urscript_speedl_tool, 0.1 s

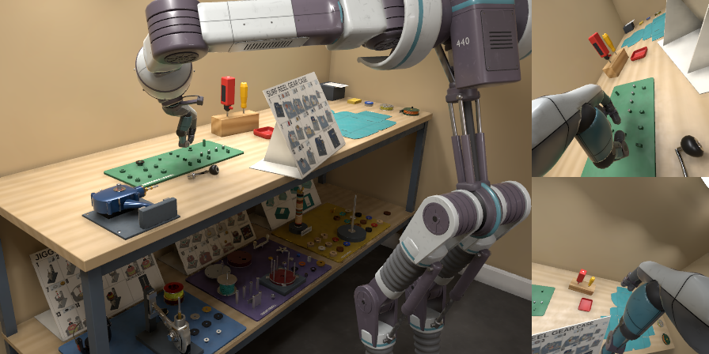R 166 17 1769, 0 100 0, -43 0 90, 119, tips 21 -14 152, 30 130 154, 6 130 155. L -242 515 1561, 0 100 3, -13 3 -99, 6, tips 24 -40 133, 27 -77 136, 8 -54 93. Base. Camera 584, 1 37 93, 100 -3 0

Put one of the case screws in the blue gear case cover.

speedl(in_tool([0.000, 0.000, 0.000, 0.00, 0.00, 0.00]), a=5) # right
rq_move(0) # right
set_thumb([0.000, 0.000, 0.000]) # right
set_index([0.000, 0.000, 0.000]) # right
set_middle([0.000, 0.000, 0.000]) # right
speedl(in_tool([0.038, -0.175, 0.038, 0.02, 0.00, 0.04]), a=5) # left
rq_move(244) # left
set_thumb([0.000, 0.000, 0.000]) # left
set_index([0.000, 0.000, 0.000]) # left
set_middle([0.000, 0.000, 0.000]) # left
set_base([0.000, 0.000, 0.00])
